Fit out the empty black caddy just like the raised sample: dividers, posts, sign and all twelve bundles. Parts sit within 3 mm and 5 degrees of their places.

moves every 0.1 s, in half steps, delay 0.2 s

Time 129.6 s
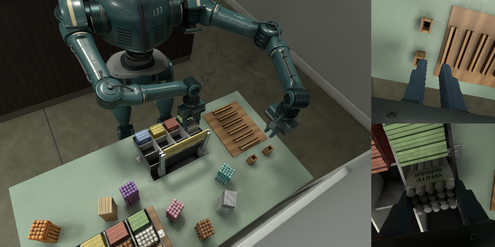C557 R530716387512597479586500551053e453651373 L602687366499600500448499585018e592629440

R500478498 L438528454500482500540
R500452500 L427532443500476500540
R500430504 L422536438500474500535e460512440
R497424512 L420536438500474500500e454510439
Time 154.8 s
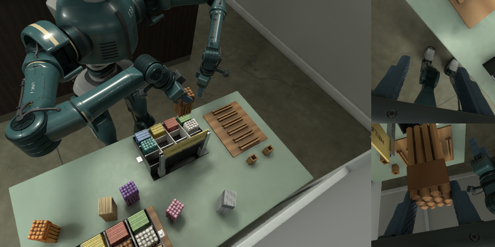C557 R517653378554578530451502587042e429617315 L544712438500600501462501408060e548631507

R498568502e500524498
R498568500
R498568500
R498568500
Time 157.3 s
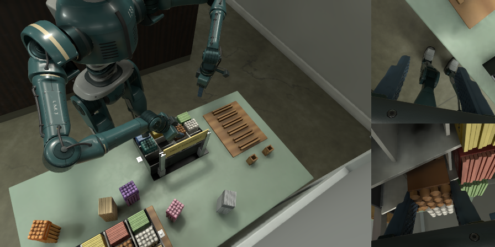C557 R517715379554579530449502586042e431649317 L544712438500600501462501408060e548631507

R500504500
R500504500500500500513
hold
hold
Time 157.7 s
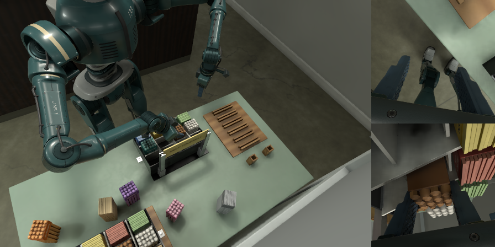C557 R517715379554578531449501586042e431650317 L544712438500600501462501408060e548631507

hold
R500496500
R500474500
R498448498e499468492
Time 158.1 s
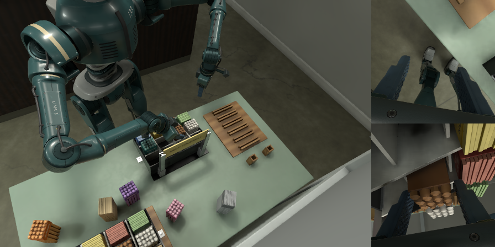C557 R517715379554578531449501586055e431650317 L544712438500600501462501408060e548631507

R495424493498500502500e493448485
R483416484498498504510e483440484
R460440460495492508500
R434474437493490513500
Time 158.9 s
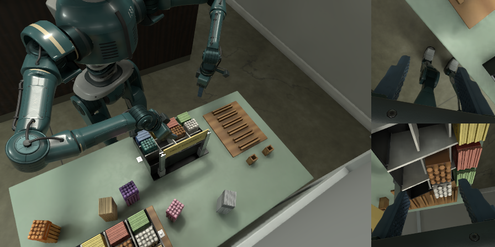C557 R504697367546584529444501583065e417634311 L544712438500600501462501408060e548631507

R420506416488486517500e427482505 Le500502500
R430506411486486517500
R461508402484484519500
R496508393482484518500
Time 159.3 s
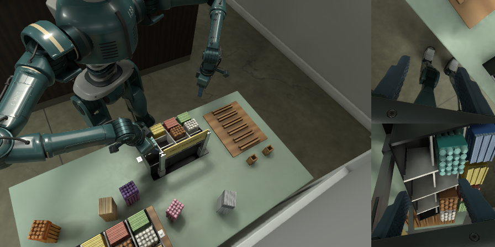C557 R487698350533591526436501577065e399631311 L544712438500600501462501408060e548631507

R536506401482484516500
R561506410484486517500
R575506415484488515500e603492498
R579504417483488512500
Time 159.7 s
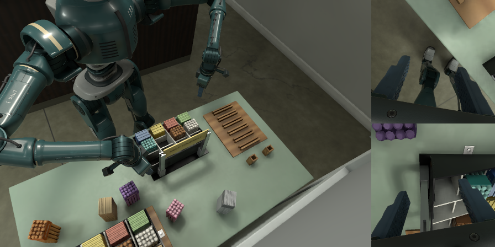C557 R486699327517597517427501568065e406629311 L544712438500600501462501408060e548631507

R580504418483488512500
R579506417483488512500
R574512423483488510500
R563520434485490509500
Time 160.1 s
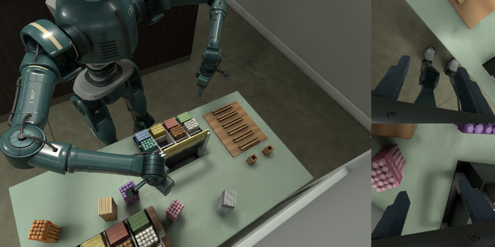C557 R500700312508599509422500562065e423629312 L544712438500600501462501408060e548631507

R540530458489494505500
R520534480
R505526492
hold
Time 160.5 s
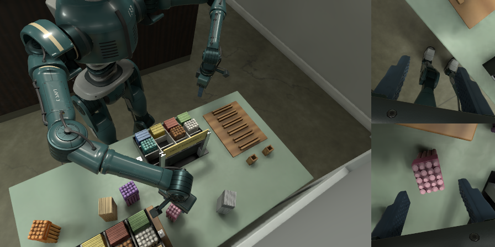C557 R513704299501600501417500556065e442632319 L544712438500600501462501408060e548631507

hold
hold
R500516502500498500500
R500530502
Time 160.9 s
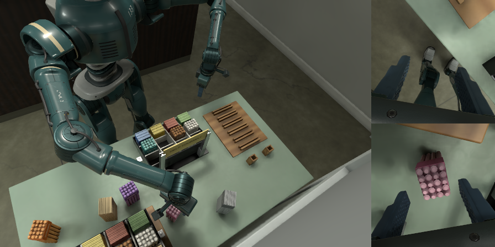C557 R514707298501600500417501556065e443634319 L544712438500600501462501408060e548631507

R502540502
R502540500
R500536500
R498526500
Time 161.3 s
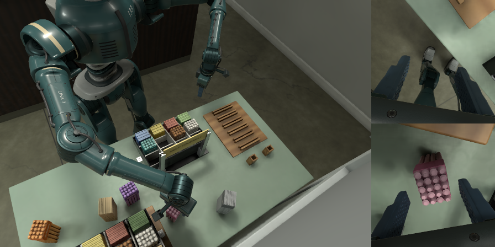C557 R514713298501600500417501556065e445638321 L544712438500600501462501408060e548631507

R500514500
hold
hold
R500500500498500500471
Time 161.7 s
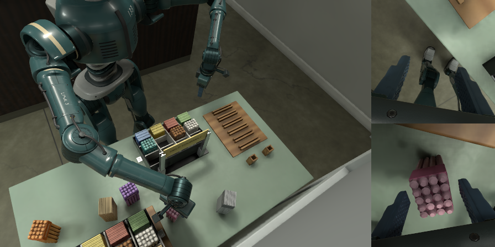C557 R514718298501600500417501556065e445640321 L544712438500600501462501408060e548631507

hold
R500500500500500500500
hold
hold
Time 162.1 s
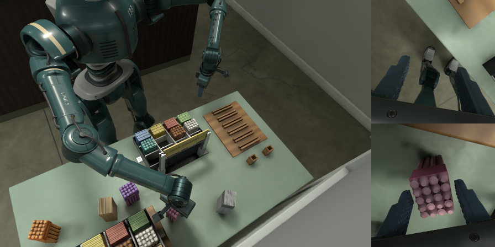C557 R514718298501600499417501556051e445640321 L544712438500600501462501408060e548631507

hold
R500498500500500500494
R500488500
R500478500
R500470500
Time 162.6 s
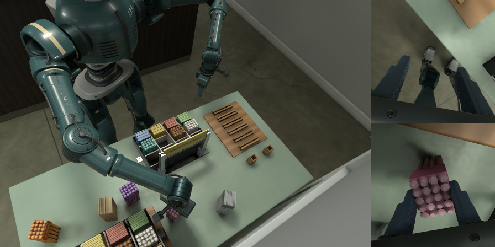C557 R514718298501600499417501555042e445640321 L544712438500600501462501408060e548631507

R498468500
R498478500
hold
hold
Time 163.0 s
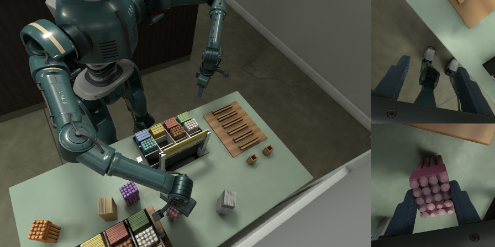C557 R513712298501600499417501555042e443636320 L544712438500600501462501408060e548631507

hold
R502474500
R500446498
R500420498
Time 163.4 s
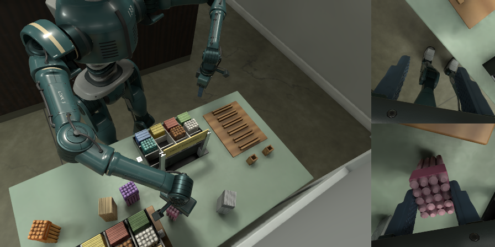C557 R513711298501600500417501556042e443636320 L544712438500600501462501408060e548631507

R498410502
R491404507500502500500e481448490
R476408516500504500500e465446487
R451428529502506500500e440456480
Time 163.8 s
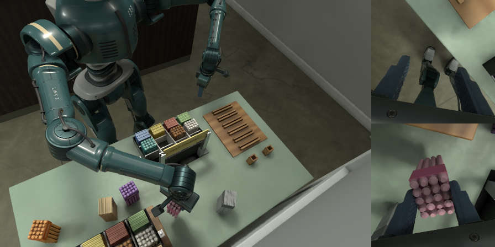C557 R513694299501600499417501556042e441629318 L544712438500600501462501408060e548631507

R429452543502510500500e420470476
R414474552502512502500e410478479
R410490557502512500500
R409500563502514500500
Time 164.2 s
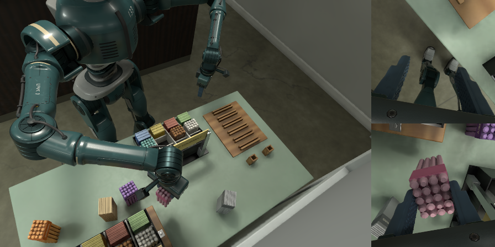C557 R502680305501600499420502560042e429620314 L544712438500600501462501408060e548631507

R415500570502516502500
R430500581500516502500
R447498591500518502500
R472498600502518500500
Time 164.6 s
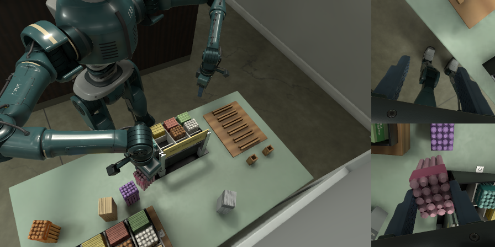C557 R484679319501600499427501568042e410619311 L544712438500600501462501408060e548631507

R500498604502518500500e530488501
R526500603502518502500e570480505
R545500597500516502500e590480509
R557500590500514500500e597484516
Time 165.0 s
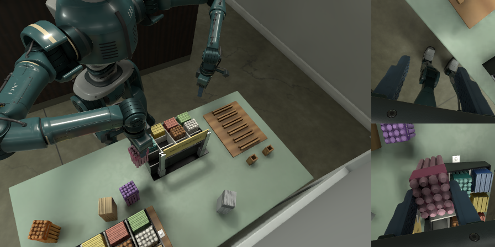C557 R480679340501600499436501577042e408618312 L543712438500600501462501408060e548631507

R562500586500514498500e600486524
R562506585500512498500e600492530
R557518576500510500500e591500533
R543540554500508500500
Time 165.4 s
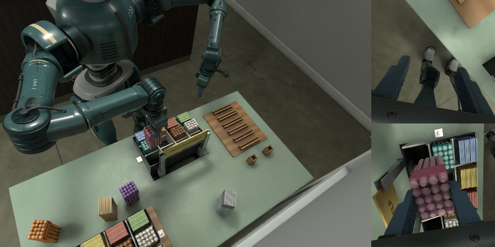C557 R492679359501600499445501584042e429614315 L544712438500600501462501408060e548631507

R527558533502506498500
R511568513
R502570504
R500576500
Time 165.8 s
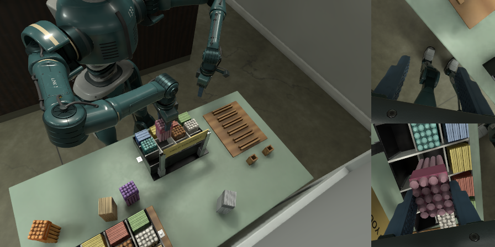C557 R500689370501600499450501586042e444617321 L544712438500600501462501408060e548631507

R500582500
R498580500
R500570500e515530508
R500554500e513524509
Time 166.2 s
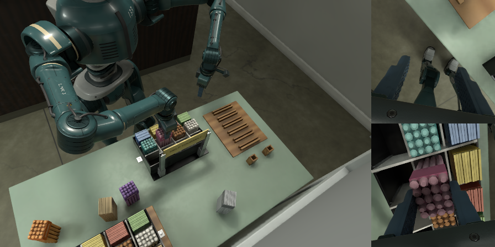C557 R500706370501600500450501586042e447626321 L544712438500600501462501408060e548631507

R500536500
R498516500
hold
R500500500
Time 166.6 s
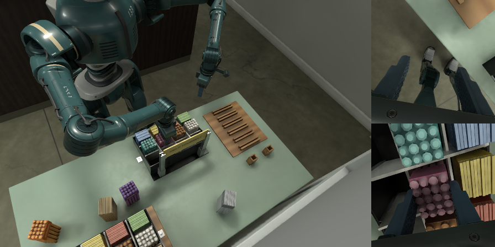C557 R500716370501600499450501586042e449631322 L544712438500600501462501408060e548631507

hold
R500500498500500500513
hold
hold
hold
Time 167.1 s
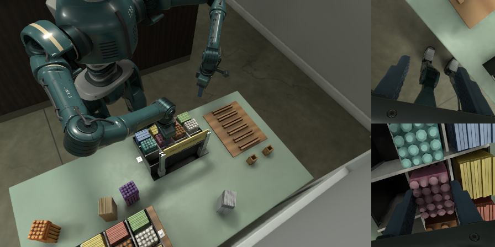C557 R500716370501600499450501586049e449632322 L544712438500600501462501408060e548631507

R500496500
R500474500
R496450498500500500521
R478440482500504498500
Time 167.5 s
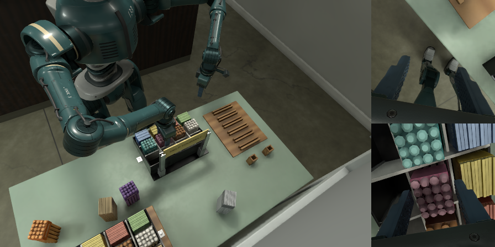C557 R500714370501600499450501586055e448631322 L544712438500600501462501408060e548631507

R458444462502506496500
R437464444503510494500
R424484436505512494500
R420494434505512494500
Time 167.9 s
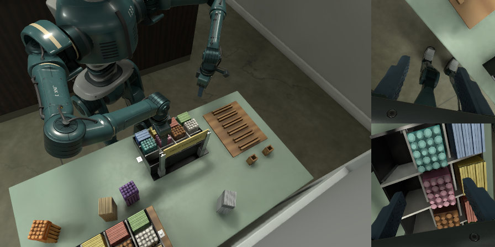C557 R494704364503600500452501588076e441625318 L544712438500600501462501408060e548631507

R420496432505512494500e369496479
R425496428503512492500
R429494423503512492500
R438494417503512492500
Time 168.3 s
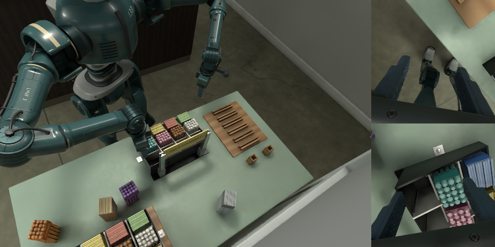C557 R475702347510600503461501592076e407625311 L544712438500600501462501408060e548631507

R449496411503512492500
R457496405503512494500
R466496400503512494500
R470496399501512492500
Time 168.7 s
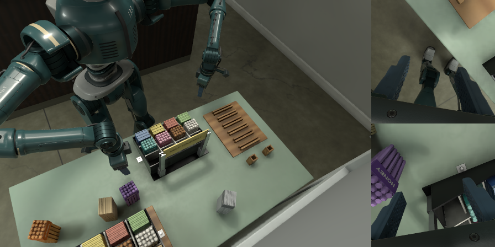C557 R465701331515599504469501595076e387627314 L544712438500600501462501408060e548631507

R472496399501512492500
R473494403501512492500
R477496411501510494500
R481496432500508496500
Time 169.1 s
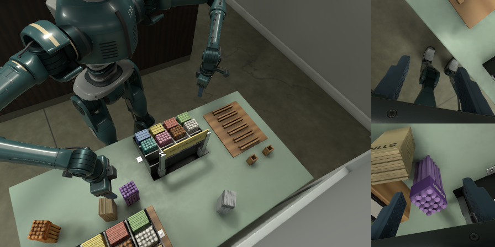C557 R458700310521598504477501597076e374629318 L544712438500600501462501408060e548631507

R486498454500506496500
R494500477
hold
hold
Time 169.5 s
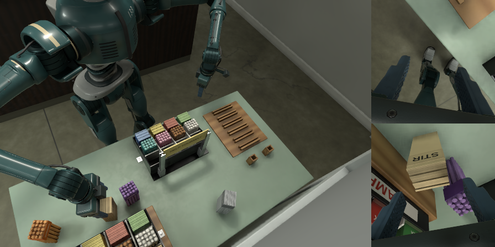C557 R454699297525597504482501598076e371629320 L544712438500600501462501408060e548631507

hold
hold
R500516500
R498532500
R498542500
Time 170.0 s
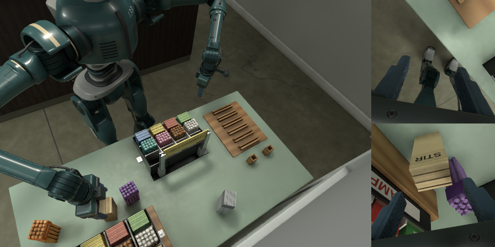C557 R454699296525597503482501598076e372629320 L544712438500600501462501408060e548631507

R500540500
R500536502
R500526500
R498514500
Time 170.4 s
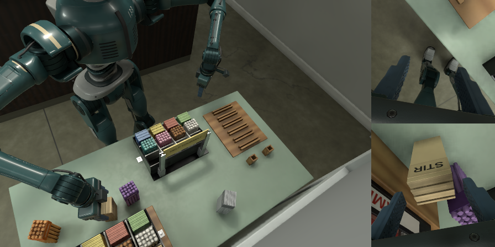C557 R454707296525597504482501598076e373630319 L544712438500600501462501408060e548631507

hold
hold
R500500500500500502472
hold
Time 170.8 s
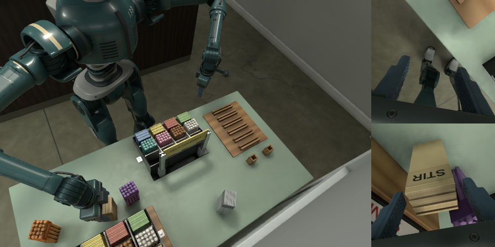C557 R454710296525597503482501598076e374630319 L544712438500600501462501408060e548631507

hold
hold
hold
hold
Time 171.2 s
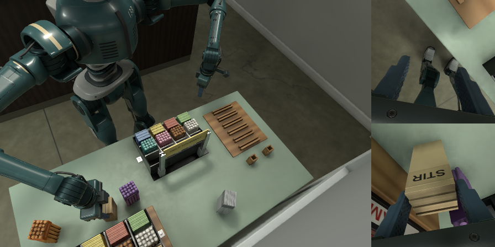C557 R454710296524597503482501598054e374630318 L544712438500600501462501408060e548631507

R500498500
R500488500500500500495
R500478500
R500470500
R502468500
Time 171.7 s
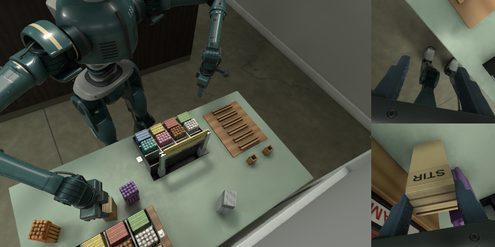C557 R454710296524597503482501598052e374630318 L544712438500600501462501408060e548631507

R502478500
hold
hold
hold
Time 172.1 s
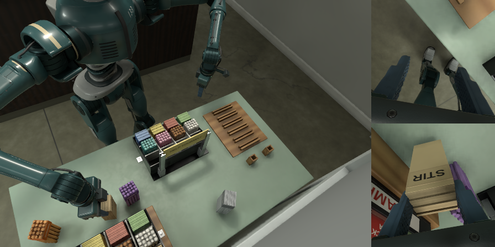C557 R454704297524597503482501598052e373630319 L544712438500600501462501408060e548631507

R500474500
R500444500
R500420498
R500408500
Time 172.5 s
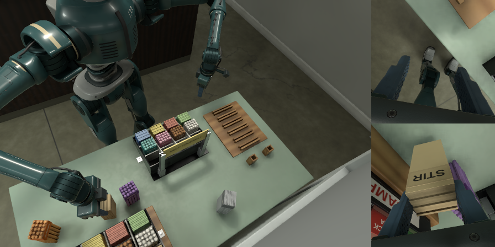C557 R454700296524597503482501598052e372630319 L544712438500600501462501408060e548631507

R504402502
R507406511500504500500
R518428538500512500500
R531454569500522500500
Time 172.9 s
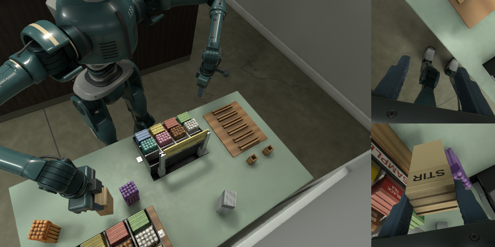C557 R454681297524597503483501598052e370628321 L544712438500600501462501408060e548631507

R539476590500528500500
R543490597500528500500
R543496599502530500500
R543496599502530500500e552466481
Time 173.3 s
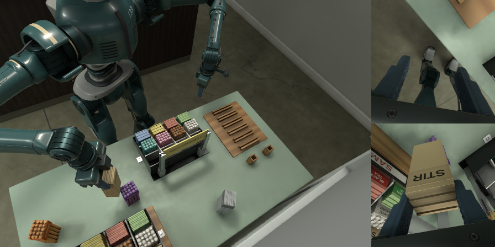C557 R462672315524597498501502600052e374627319 L544712438500600501462501408060e548631507

R543496599502530500500e564458478
R543492599500532500500e581458478
R545496597502532500500e598458482
R551496591502532500500
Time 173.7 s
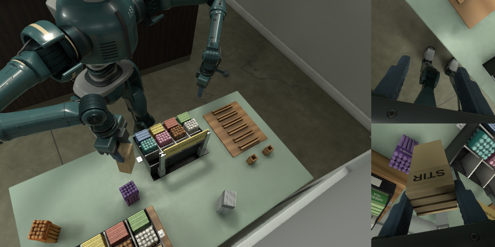C557 R470671333524597494521501598052e383621315 L544712438500600501462501408060e548631507

R564496583502532500500
R577494574500534500500
R589494557500534500500
R596496546500532500500e625470532
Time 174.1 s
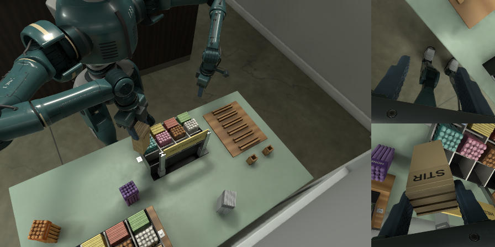C557 R482670352521597489543501590052e407612313 L544712438500600501462501408060e548631507

R601496538500530498500e616476542
R603494536500530498500e606484547
R603494536500530498500e601492552
R603496534500530498500e595498558
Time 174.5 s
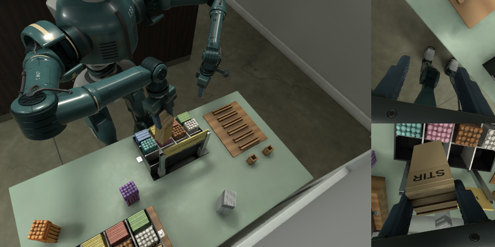C557 R503669362518597485562501578052e435606319 L544712438500600501462501408060e548631507

R603494532500530498500e590500565
R601498532500530498500
R592512529500528498500
R574530523500522498500
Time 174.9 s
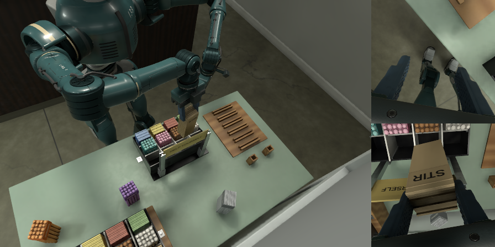C557 R527668371514597481580500560052e460605336 L544712438500600501462501408060e548631507

R545550512500514498500
R520564502
R504572496
R498576496
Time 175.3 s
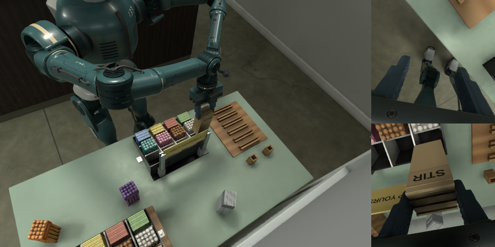C557 R537676375512597480586499551052e469610344 L544712438500600501462501408060e548631507

R498582500
R500586500
R500582498
R500574498
